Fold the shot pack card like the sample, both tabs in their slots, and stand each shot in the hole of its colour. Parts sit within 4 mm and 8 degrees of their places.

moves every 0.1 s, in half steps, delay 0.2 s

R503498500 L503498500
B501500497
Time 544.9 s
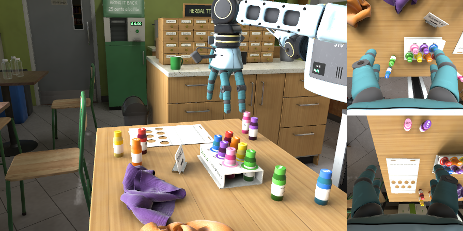C517 R548536545500600500521500402112t519434631i519566631m481566631r481434631e598477603 L535542436500600500480500598112t519566631i519434631m481434631r481566631e599499397

B505500488
B509501475
B514501463
B518501453
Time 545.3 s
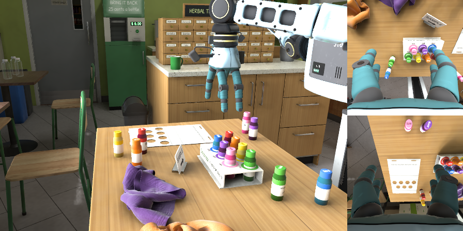C517 R548536547500600500518500402112t519434631i519566631m481566631r481434631e598477604 L532542439500600500482500598112t519566631i519434631m481434631r481566631e597499398

B522500444
R502500501 L502500501 B525500436
B527500430
B528501425
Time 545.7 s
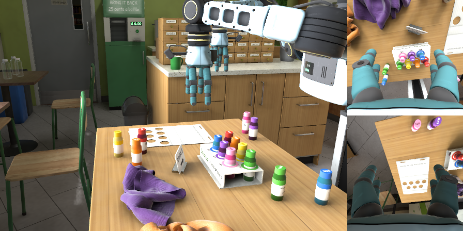C517 R548536564500600500501500400112t519434631i519566631m481566631r481434631e609477611 L514542460500600500499500600112t519566631i519434631m481434631r481566631e569499409

B529501423
B529500423
B529500425
B527500429
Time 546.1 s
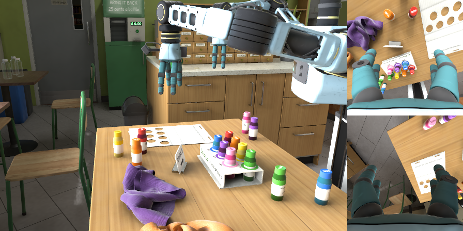C517 R554536585500600500478500403112t519434631i519566631m481566631r481434631e623477617 L496542492500600500522500597112t519566631i519434631m481434631r481566631e539499429

B525500435
B522500443
B518501452
B514501462
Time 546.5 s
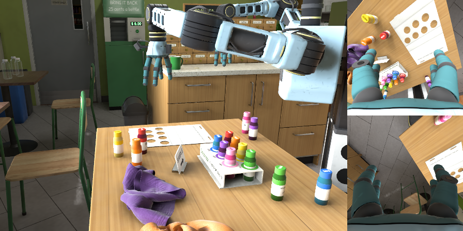C517 R561536600500600500461500408112t519434631i519566631m481566631r481434631e634477619 L488542519500600500539500592112t519566631i519434631m481434631r481566631e521499447

B510501474
B505500486
hold
hold
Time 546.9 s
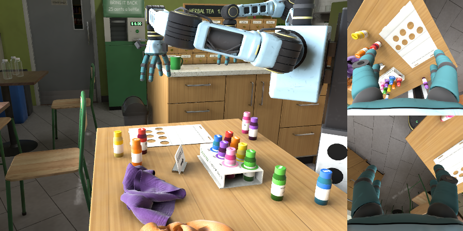C517 R566536608500600500451500413112t519434631i519566631m481566631r481434631e642477620 L485542535500600500549500587112t519566631i519434631m481434631r481566631e509499462

hold
hold
hold
hold
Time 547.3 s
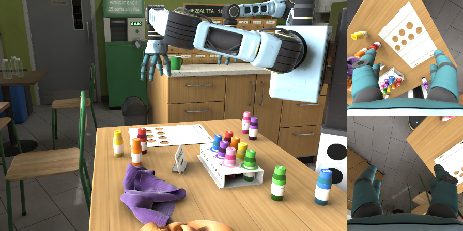C517 R567536608500600500451500413112t519434631i519566631m481566631r481434631e643477620 L486542535500600500549500587112t519566631i519434631m481434631r481566631e508499463

hold
hold
hold
hold
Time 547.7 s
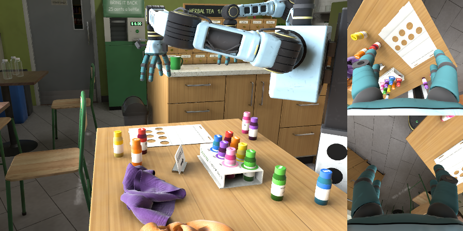C517 R567536609500600500451500413112t519434631i519566631m481566631r481434631e642477620 L485542536500600500549500587112t519566631i519434631m481434631r481566631e508499463

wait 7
R501500498
R500506503500504503500
R501516508499508504500
R503528517498514509500
R502542524497520515500e526528512
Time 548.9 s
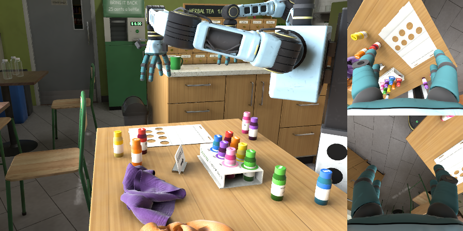C517 R566537609500600500451500413112t519434631i519566631m481566631r481434631e643477620 L485542536500600500549500587112t519566631i519434631m481434631r481566631e508499463

R503558527495528521500e535540513
R502572524492532524500e540552517
R498584513487534528500e544566518
R488592503484534535500e544582518
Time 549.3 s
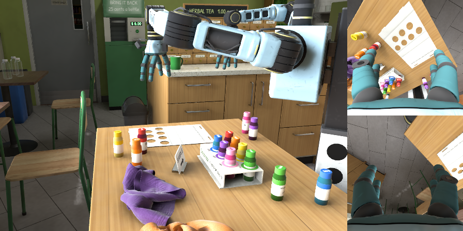C517 R566544613492600498441494420112t519434631i519566631m481566631r481434631e647482622 L485542536500600500549500587112t519566631i519434631m481434631r481566631e508499463

R469592492486528547500e544594515
R444572491492516558500
R423540493503502570500
R408506500517490577500
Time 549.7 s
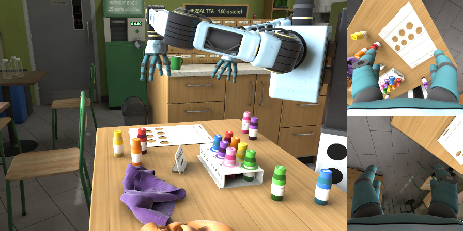C517 R563560615470595493429473435112t519434631i519566631m481566631r481434631e655496625 L485542536500600500549500587112t519566631i519434631m481434631r481566631e508499463

R404476496530484584500e519606494
R405450487537478587500
R414428469542472591500
R427408451547468594500e503612475
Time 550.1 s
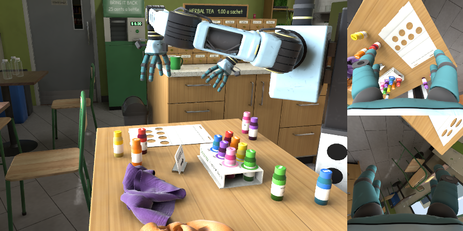C517 R547564615432573497449450430112t519434631i519566631m481566631r481434631e660515626 L485542536500600500549500587112t519566631i519434631m481434631r481566631e508499463

R443394428550464597500e495612469
R457382414550462601500e480616463
R457374406538460603500
R451382402524452595500e413604473
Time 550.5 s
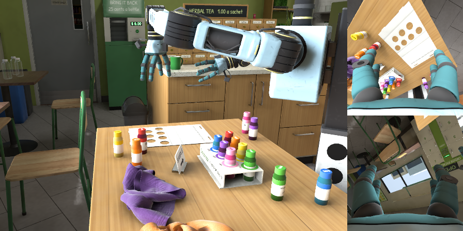C517 R532548607404526495493455411112t519434631i519566631m481566631r481434631e661534622 L485542536500600500549500587112t519566631i519434631m481434631r481566631e508499463

R448400385516440579500e380582484
R452428356521428563500e358554490
R464456327531418545500e346528493
R477482306545412533500e339500493
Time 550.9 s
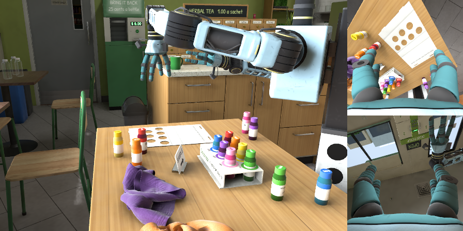C517 R523526589410472468538482409112t519434631i519566631m481566631r481434631e648553617 L485542536500600500549500587112t519566631i519434631m481434631r481566631e508499463

R492516298560408520500e337476492
R504548306574410507500e340450488
R513580331587416497500e349430486
R517602369599426491500e361412479
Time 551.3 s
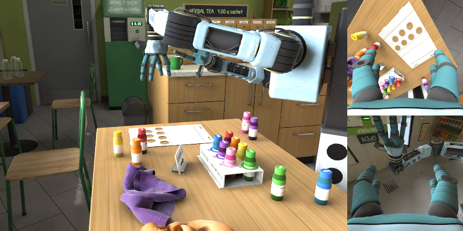C517 R519521555448467421580514441112t519434631i519566631m481566631r481434631e620556615 L485542536500600500549500587112t519566631i519434631m481434631r481566631e508499463

R516616415609438486500e376402473
R510618463616452484500e392396468
R500608507616466484500
R490590544614480487500
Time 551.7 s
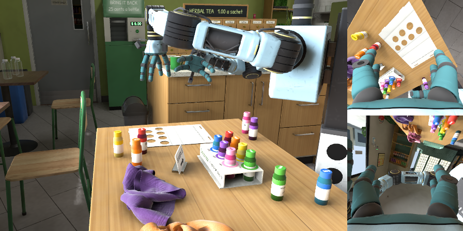C517 R522542527497529404597526505112t519434631i519566631m481566631r481434631e590538610 L485542535500600500549500587112t519566631i519434631m481434631r481566631e508499463

R482564571610490489500
R479540586602498493500
R477514592592504496500
R477496588580508499500
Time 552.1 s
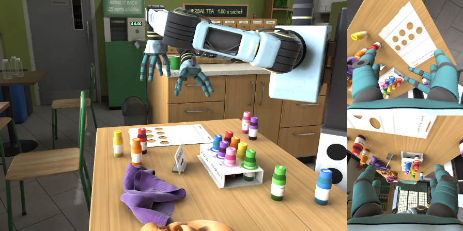C517 R521558534512578439596507528112t519434631i519566631m481566631r481434631e581524605 L485542535500600500549500587112t519566631i519434631m481434631r481566631e508499463

R480484577566510501500
R484482563552510504500
R490482544538508503500
R495488526522506501500
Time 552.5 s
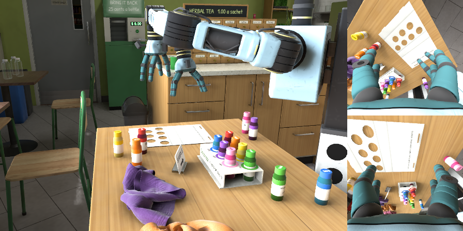C517 R517560551513598485597490523112t519434631i519566631m481566631r481434631e575510599 L485542535500600500549500587112t519566631i519434631m481434631r481566631e508499463

R500492510510502500500
hold
hold
R503500500
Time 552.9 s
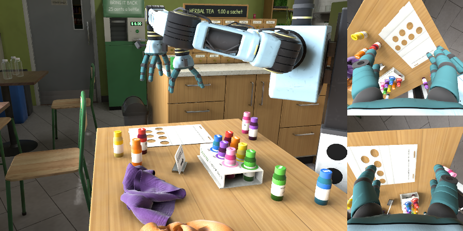C517 R515558558512599502598487517112t519434631i519566631m481566631r481434631e574506596 L485542535500600500549500587112t519566631i519434631m481434631r481566631e508499463

hold
R504500501
hold
R506498499
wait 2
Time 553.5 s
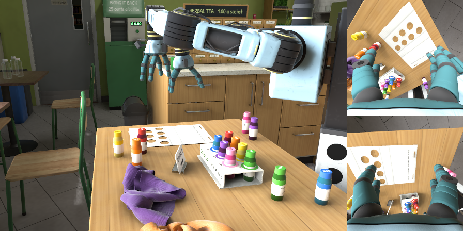C517 R515558558512599502598487517112t519434631i519566631m481566631r481434631e574506597 L485542535500600500549500587112t519566631i519434631m481434631r481566631e508499463

hold
R503512500 L512520484498478496500t500493500i500507500m500507500r500493500
R502528501 L521544465497454490500t500488500i500512500m500512500r500488500
R503548500 L530574443496424485500t500488500i500512500m500512500r500488500
R503562500 L537596430496408482500t500489500i500511500m500511500r500489500
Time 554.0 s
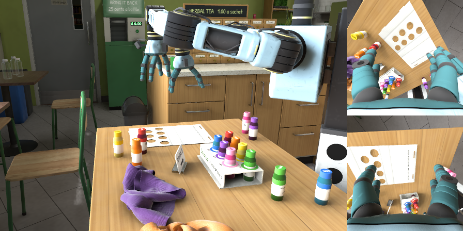C517 R515558558512599502598487517112t519434631i519566631m481566631r481434631e574506597 L486543535501600500546500589112t519564631i519435631m481435631r481565631e508499463

R503576500 L535616432497416483500t500489500i500511500m500511500r500489500
R503582500 L529630447500438487500t500489495i500511497m500511497r500489497
R503580500 L521638465500466493500t500489488i500511491m500511491r500489491
R503572502500500503500 L514638481t500484482i500514485m500514485r500486485
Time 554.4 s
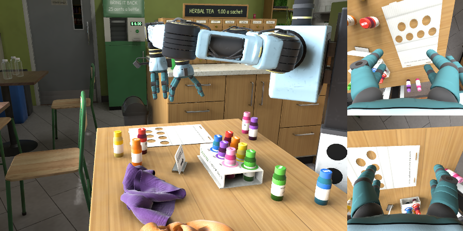C517 R515569558513599502598487517112t519434631i519566631m481566631r481434631e574511597 L491559524510599501498500600083t519549631i519450631m481450631r481550631e508507450

R503556502 L510616490498496499500t500486485i500515483m500515483r500485483e501540498
R503540502 L508588493t500490490i500512487m500512487r500487487e500530507
R504522501 L505550496t500496496i500506493m500506493r500494493e500514503
Lt500498498i500503496m500503496r500497496
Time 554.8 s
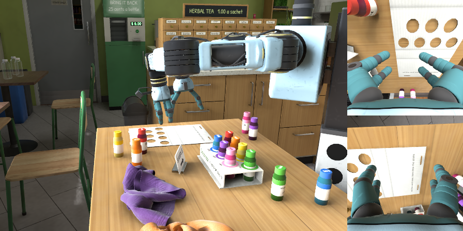C517 R515583558512599502598488517112t519434631i519566631m481566631r481434631e573518596 L494586519514599502482501598044t519529613i519468616m481468616r481532616e508517445

Li500501500m500501500r500500499
R502498501 Lt500497498i500505498m500505498r500495498
Lt500500499i500501500m500501500r500499500
Lt500498499i500504498m500504498r500496498
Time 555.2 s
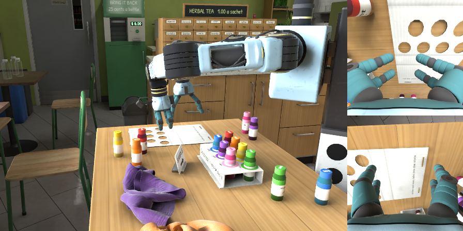C517 R515585558512599503598488517112t519434631i519566631m481566631r481434631e574519597 L494590518514599502482500598037t519526610i519473612m481473612r481527611e508518446

Lt500501501i500499499m500499499r500501499
Lt500501501
L504498501
L504496501
L504496501
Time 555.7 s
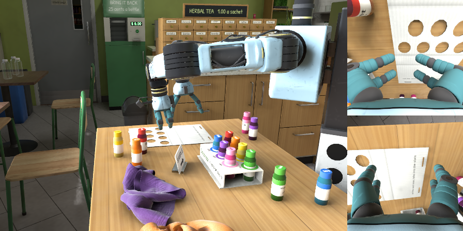C517 R515585558512599502598488517112t519434631i519566631m481566631r481434631e574519596 L494590518514599502482500598034t519525610i519475610m481475610r481525610e508518446

hold
hold
R504522498 L508504493502498501500
R506544495498498499500 L511510488
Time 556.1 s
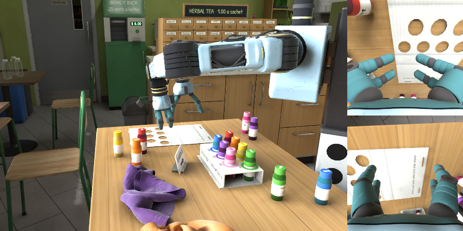C517 R515585558512599502598488517112t519434631i519566631m481566631r481434631e574519596 L494590518514599502482500598035t519526610i519474610m481474610r481526610e508518446

R507562490 L510508487501498498500
R507564490
R505556494 L503500500
R507542498
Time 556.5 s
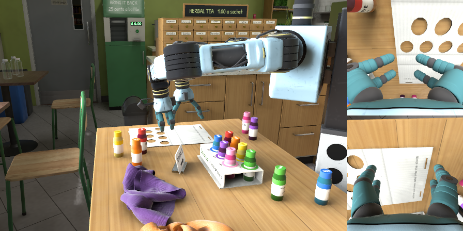C517 R516593557513599502597487518112t519434631i519566631m481566631r481434631e573522595 L495591517514599503481500598035t519526610i519474610m481474610r481526610e509518444

R516524505
R530514510
R545510516
R551508518
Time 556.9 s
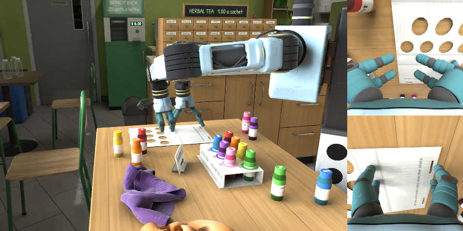C517 R517600556512599502598488518112t519432630i519566631m481566631r481432630e573526594 L495591517514599503481500598035t519526610i519474610m481474610r481526610e509519444

R539510514t500504502r500504502
R523512509t500505502r500506502
Rr500507503
Rt500508503r500509504
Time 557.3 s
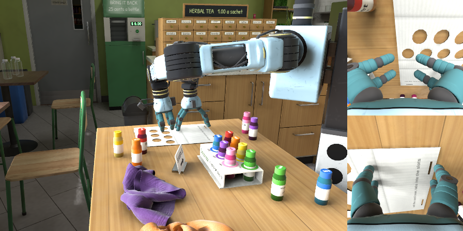C517 R524600558510600502598490518112t519430629i519566631m481566631r481429629e578525601 L496591517514599503481500598035t519526610i519474610m481474610r481526610e509519444

R508510503r500510504
Rt500509504r500511504
Rt500510504r500512504
Rt500510504r500512505 L500502500
Rt500511504r500512505 L496520499
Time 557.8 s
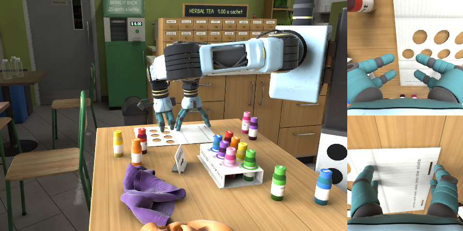C517 R524601558509600501598491519112t518430630i519566631m481566631r481430629e578525602 L495591517514599503481500598035t519526610i519474610m481474610r481526610e509519444

Rr500512505 L490542497
Rt500511504 L488556496
Rt500511504r500512504 L488558496
Rr500513504 L491548498
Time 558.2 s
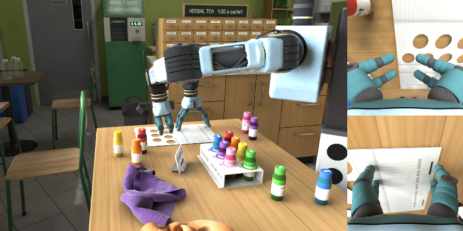C517 R523600558508600501598492519112t518432630i519566631m481566631r481432631e578525602 L494596516515599503481500598035t519526610i519474610m481474610r481526610e509520444

Rt500511504 L497534500
L502526501
L502520501
L502514501
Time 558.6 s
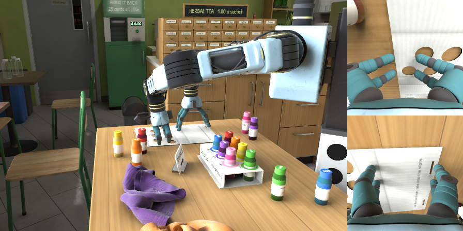C517 R523600558508600501598492518112t518434631i519566631m481566631r481434631e578525602 L493605516515599503481500598035t519526610i519474610m481474610r481526610e509524446

hold
hold
R508502503t501510503 L503490500500500500500i500499501
R508490503 L503476500t500501501
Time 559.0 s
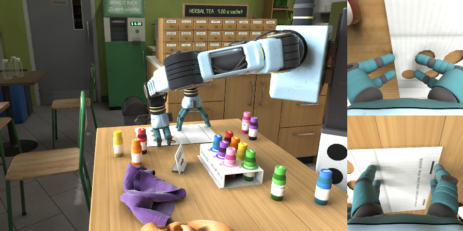C517 R524600559508600501598492518112t518434631i519566631m481566631r481435631e578525602 L493606516514599503481500598034t519525610i519475609m481474610r481526610e509525447

R508480503 L509476502500498500500
R506472502t500504501r500506502 L513486502
R498476499501498496500t500498499r500498499 L513502502
R491488496t499492498r500492498 L507512500
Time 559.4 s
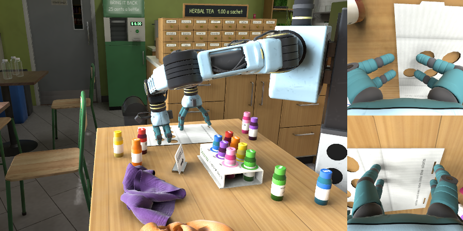C517 R524598559511599502598489518107t519443634i519566631m481566631r481444634e578524602 L493603516514599503481500598036t519526611i519474610m481474610r481526610e509524445

R491508496t500492497r500491497 L504518501
R496522499 L503518500
R502530501t500497499r500496498 L503512500
R503530500r500498499
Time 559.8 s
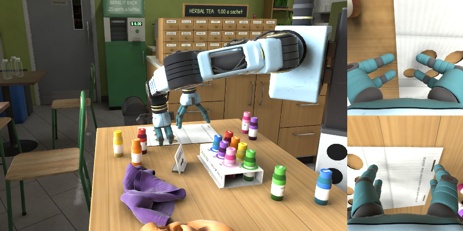C517 R523597558512599502597488519112t519436632i519566631m481566631r481437632e577524601 L494605516514599503481499598036t519526610i519474610m481474610r481526610e509524446

R503520500
hold
hold
R500514500
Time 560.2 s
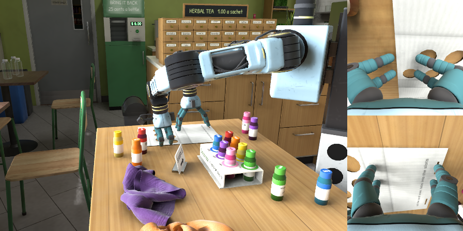C517 R523600558510600502598490519112t519434631i519566631m481566631r481434631e577525601 L494605516513599504480499598035t519525609i519474610m481474610r481526610e509525446

Rr500499500 Lt500502502
L501508498t500494501i500505499m500505499r500495499
Rt499500500 L506508502498504499500t500490500i500511499m500511499r500489499
L510508507497506498500t500490500
L511506506t500495500i500506499m500506499r500495499
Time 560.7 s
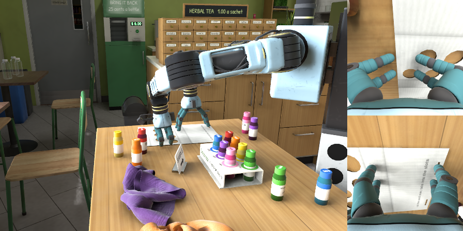C517 R523600558509600502598491519112t519434631i519566631m481566631r481434631e577525601 L494606516513599504481499598034t519524609i519475610m481475610r481525610e509525446

L506506505500502497500t500501500i500503498
Lt500499498i500508495m500505496r500496496
Lt500496497i500512492m500508494r500491494
Rr500498500 Lt500495496i500514491m500509493r500490493
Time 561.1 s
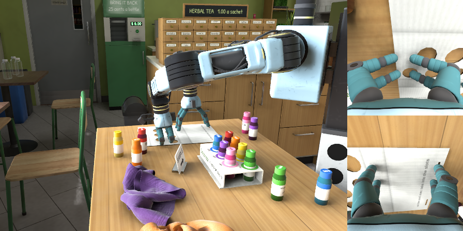C517 R523600558509600501598491519112t519434631i519566631m481566631r481435631e577525601 L495606517513599502483500599019t519515608i519480610m481484609r481516609e509525447

Rr500497499 L504500505t500494498i500515492m500508496r500492496
Rt499499499 Li500513494m500504499r500496499
L503496510t500503503i500504501m500493506r500507506
L503490510t500505504i500504501r500508506
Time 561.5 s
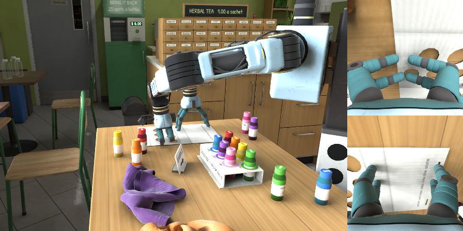C517 R523600558509600501598491519112t519435631i519566631m481566631r481435632e577525601 L495606516513599503483500598012t519511605i519482608m481492603r481507603e509525447

Rr500496499 L503488510500502500500i500505501
Rt500499500
R502512501503498492500t500499500 Li500508497r500501501
Li500509496
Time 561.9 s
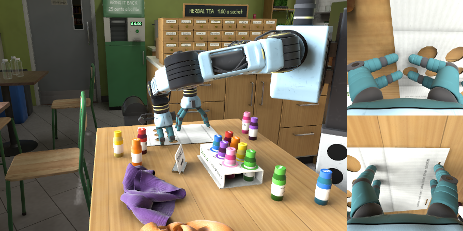C517 R523600558509600501598491519112t518434631i519566631m481566631r481435631e578526601 L496605517514599503483500599017t519514609i519481612m481487608r481513608e509525447

Li500510494
R500500500500500500500r500497499 L500500500i500510494
Li500511493
Rr500499499 Li500504497
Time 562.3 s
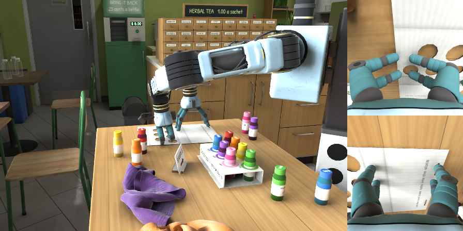C517 R523600559509600501598491519112t518433631i519566631m481566631r481433631e577525601 L496605517514599503483500599015t519514609i519482612m481486609r481514609e509525447

Rt500500501 L503498500i500497501
Rt500501501
R504502501r500501500 L503500500i500496502
R506510499502500494500 L503504502
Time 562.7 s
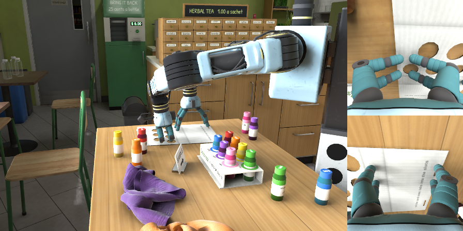C517 R522600559508600501598492519112t518432631i519566631m481566631r481432630e578525602 L495605517514599503483500599009t519514609i519489608m481486609r481514609e509525446

R506514499503500490500 L503506502
Rt500502501r500502501 L503498502
R504514498t500504501r500503501 L503488502
Rr500504502 L503476502
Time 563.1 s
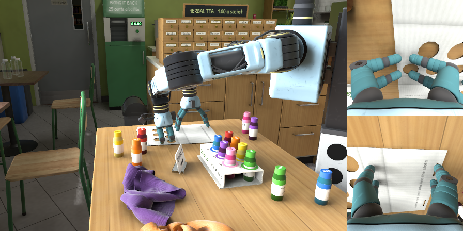C517 R523600558510599502598490519112t519431630i519566631m481566631r481431630e577525600 L496605517514599503483500599012t519514609i519486609m481486609r481514609e509525447

Rt500505502r500505502 L506468502498500503500
Rr500505502 L513464502495500516500
Rt500505502r500505502 L518464503495500531500
Rt500505502r500506502 L525466503492500544500
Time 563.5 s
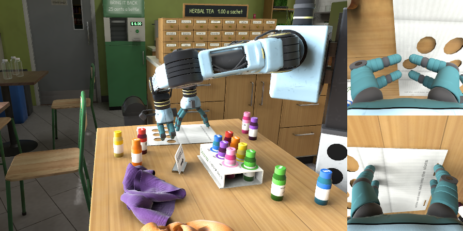C517 R522600558509600502598491519112t519432630i519566631m481566631r481432630e577525600 L496601517512599502483500599012t519514609i519486609m481486609r481514609e509523446

Rt499506502 L529468504490500550500
L534472508489500552500
Rr500506503 L537476507489500552500
Rr500506503 L538480509490500550500
